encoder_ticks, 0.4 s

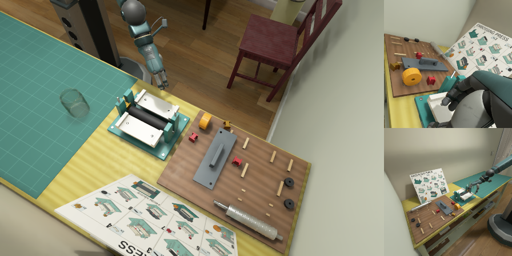R joints 32 45 79 11 24, 695 -362 148, 28 11 -95, 63 -77 10, 37, tips 22 21 125, 21 72 126, 4 73 125. Torso joints 694. Base. Camera 982 -804 790, -14 44 -89, 88 46 9
2410,2561,2945,2171,2316,37,22,21,125,21,72,126,4,73,125,694,0,0,2048

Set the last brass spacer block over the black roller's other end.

2392,2569,2931,2197,2466,36,22,22,125,21,72,126,4,73,125,694,0,0,2048
